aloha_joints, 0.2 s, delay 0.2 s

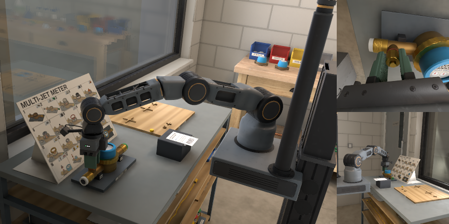R joints -42 70 38 0 72 25, 530 429 86, 0 0 -100, 30 -95 0, 25. Torso joints 523. Base. Camera -25 1240 694, 32 -87 -38, -92 -39 10
[-0.739, 1.214, 0.667, 0.001, 1.263, 0.430, 0.27, 0.523, 0.000, 0.000, 0.000]

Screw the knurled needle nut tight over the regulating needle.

[-0.739, 1.215, 0.667, 0.001, 1.263, 0.441, 0.43, 0.523, 0.000, 0.000, 0.000]
